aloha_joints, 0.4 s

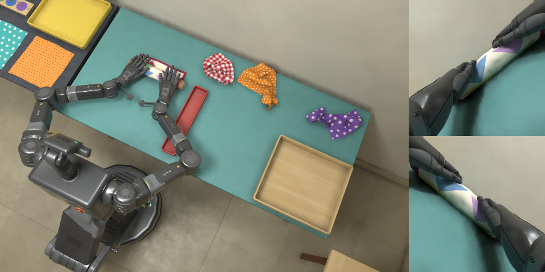R joints 75 32 -83 91 3 -47 78, 675 -73 -11, 51 12 -85, 83 19 52, 29, tips 55 105 73, 27 143 97, 4 154 102, -17 145 98, -40 122 85. L joints 71 33 -77 91 4 -47 73, 675 89 -10, 50 -11 -86, -84 16 -52, 28, tips 55 -105 73, 27 -143 97, 4 -153 102, -18 -145 98, -39 -122 86. Torso joints 185. Base. Camera 71 -559 1626, 25 11 -96, 43 -90 1
[1.232, 0.572, -1.341, 1.596, 0.072, -0.827, 1.273, 0.30, 0.055, -0.105, 0.073, 0.027, -0.143, 0.097, 0.004, -0.153, 0.102, -0.018, -0.145, 0.098, -0.039, -0.122, 0.086, 1.303, 0.550, -1.448, 1.581, 0.053, -0.822, 1.358, 0.30, 0.055, 0.105, 0.073, 0.027, 0.143, 0.097, 0.004, 0.154, 0.102, -0.017, 0.145, 0.098, -0.040, 0.122, 0.085, 0.185, 0.000, 0.000, 0.000]

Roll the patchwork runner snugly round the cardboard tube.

[1.251, 0.540, -1.343, 1.518, 0.098, -0.790, 1.245, 0.32, 0.056, -0.102, 0.076, 0.027, -0.144, 0.096, 0.004, -0.153, 0.102, -0.018, -0.144, 0.098, -0.039, -0.122, 0.086, 1.319, 0.519, -1.449, 1.505, 0.082, -0.785, 1.330, 0.33, 0.057, 0.102, 0.077, 0.027, 0.143, 0.097, 0.004, 0.153, 0.102, -0.018, 0.145, 0.098, -0.040, 0.122, 0.085, 0.185, 0.000, 0.000, 0.000]
